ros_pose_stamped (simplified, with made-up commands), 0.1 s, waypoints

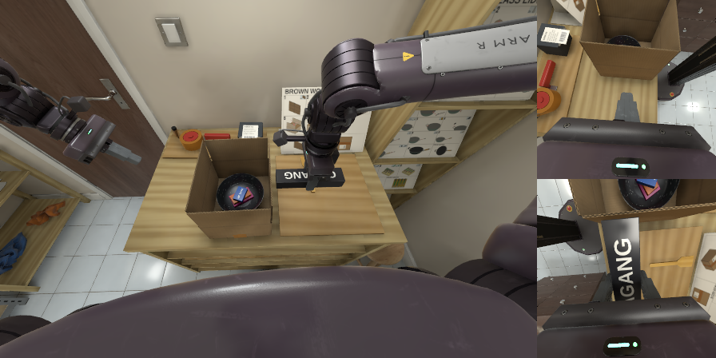R 387 -145 1084, 0 0 -100, 100 -7 0, 44. L 486 331 1105, -4 -57 -82, -100 7 0, 0. Base. Head -6 56. Camera 125 -6 1491, 55 -6 -83, -10 -99 0
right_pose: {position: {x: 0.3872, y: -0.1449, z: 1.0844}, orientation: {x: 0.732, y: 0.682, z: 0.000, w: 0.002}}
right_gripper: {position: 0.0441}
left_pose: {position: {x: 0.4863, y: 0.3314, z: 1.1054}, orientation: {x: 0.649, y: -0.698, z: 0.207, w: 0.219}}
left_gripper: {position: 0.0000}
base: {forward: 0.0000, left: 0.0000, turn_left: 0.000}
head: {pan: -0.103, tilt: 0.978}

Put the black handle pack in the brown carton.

right_pose: {position: {x: 0.4152, y: -0.0506, z: 1.0859}, orientation: {x: 0.747, y: 0.665, z: -0.002, w: 0.001}}
right_gripper: {position: 0.0344}
left_pose: {position: {x: 0.4870, y: 0.3323, z: 1.1047}, orientation: {x: 0.649, y: -0.698, z: 0.207, w: 0.219}}
left_gripper: {position: 0.0001}
base: {forward: 0.0001, left: -0.0004, turn_left: 0.001}
head: {pan: -0.122, tilt: 0.973}
